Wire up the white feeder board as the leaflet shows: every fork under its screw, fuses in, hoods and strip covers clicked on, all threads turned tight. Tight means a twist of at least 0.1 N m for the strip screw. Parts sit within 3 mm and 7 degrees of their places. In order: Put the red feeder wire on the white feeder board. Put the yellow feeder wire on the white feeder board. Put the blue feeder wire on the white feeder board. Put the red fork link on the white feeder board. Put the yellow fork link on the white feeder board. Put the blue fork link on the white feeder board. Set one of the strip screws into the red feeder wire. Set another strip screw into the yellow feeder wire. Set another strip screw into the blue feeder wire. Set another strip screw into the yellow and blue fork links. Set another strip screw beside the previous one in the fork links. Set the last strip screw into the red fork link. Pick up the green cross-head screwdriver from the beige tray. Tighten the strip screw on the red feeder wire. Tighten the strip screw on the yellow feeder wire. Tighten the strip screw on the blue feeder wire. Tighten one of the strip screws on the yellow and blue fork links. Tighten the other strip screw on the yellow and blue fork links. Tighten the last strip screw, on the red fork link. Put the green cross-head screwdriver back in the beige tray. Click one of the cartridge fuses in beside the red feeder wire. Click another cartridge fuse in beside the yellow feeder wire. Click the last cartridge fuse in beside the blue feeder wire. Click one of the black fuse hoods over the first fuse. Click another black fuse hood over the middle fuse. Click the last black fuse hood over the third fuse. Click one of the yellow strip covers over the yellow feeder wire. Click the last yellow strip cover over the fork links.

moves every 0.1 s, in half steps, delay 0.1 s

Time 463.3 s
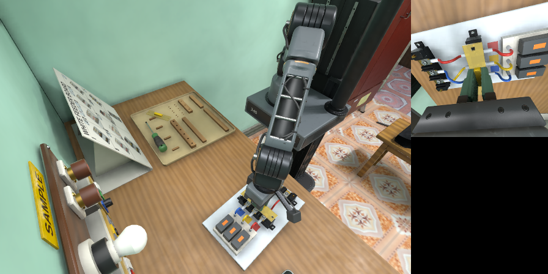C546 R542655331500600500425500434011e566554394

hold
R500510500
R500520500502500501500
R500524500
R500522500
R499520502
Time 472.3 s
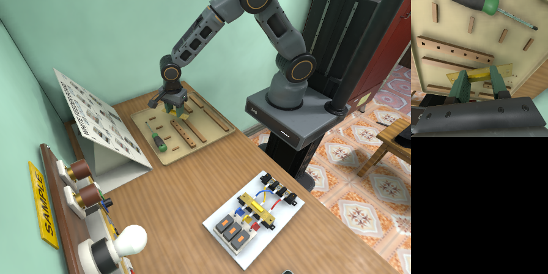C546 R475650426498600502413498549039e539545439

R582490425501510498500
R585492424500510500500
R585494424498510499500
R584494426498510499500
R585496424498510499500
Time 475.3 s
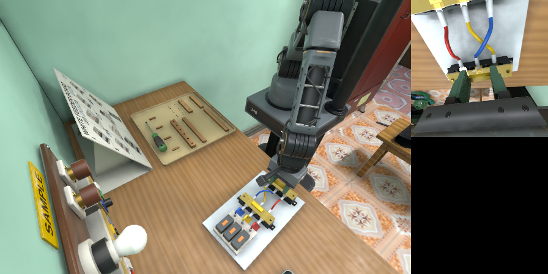C546 R564661350500600501434499575039e575544401

R499522502
R499526502
R499530502
hold
R499530502
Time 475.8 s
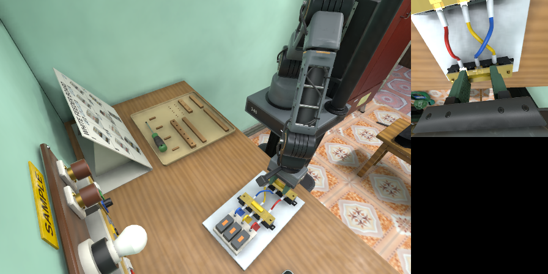C546 R564661350500600500433500575039e575545401

hold
hold
R499512502
R499498502
R499494502
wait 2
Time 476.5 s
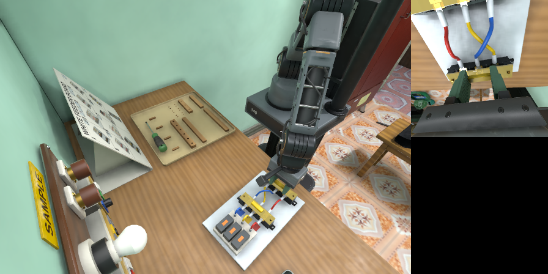C546 R563661350500600500433500574039e575545401

hold
R500494500503500500510
R500494500503500500507
hold
hold
hold
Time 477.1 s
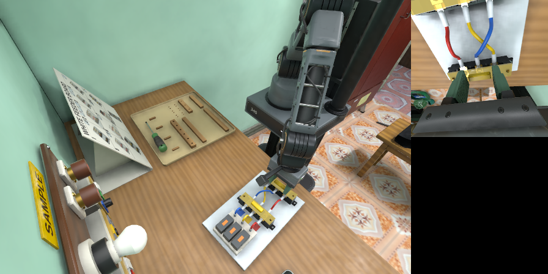C546 R563660350501600501433499574046e575544401

hold
hold
R500476503500500500540
R501448508500500500540
R506424525500500500540
R510416540500500500540
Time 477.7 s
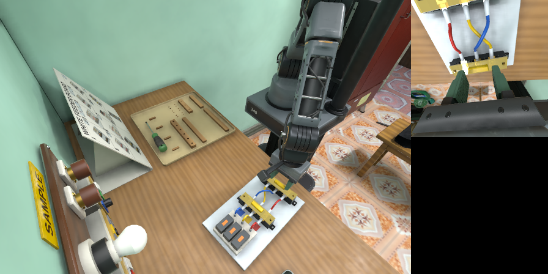C546 R564653351500600502433499574050e576542405

R513412552500500500539
R515412559
R516412562
R515414559
R512428550
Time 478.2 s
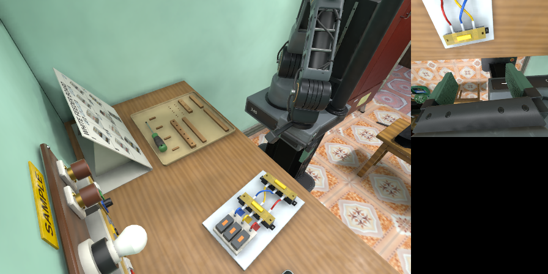C546 R567630366500600501433500574094e582530429

R508448536
R504472518
hold
R500500500
hold
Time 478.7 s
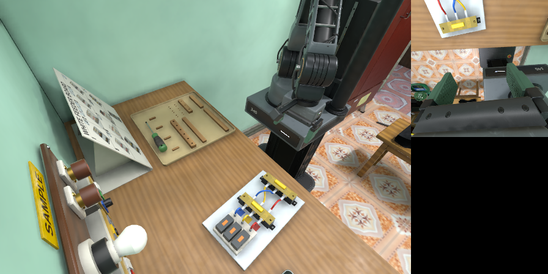C546 R569620372500600501433499574094e586528443

hold
hold
hold
hold
hold
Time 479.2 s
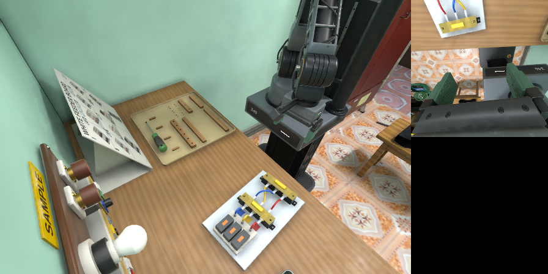C546 R569620372501600502433499574094e586528443

hold
hold
hold
hold
hold
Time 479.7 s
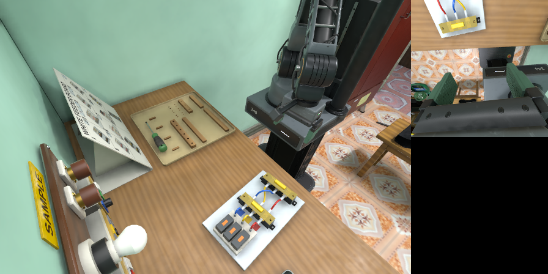C546 R569620372501600502433499574094e586528443

done
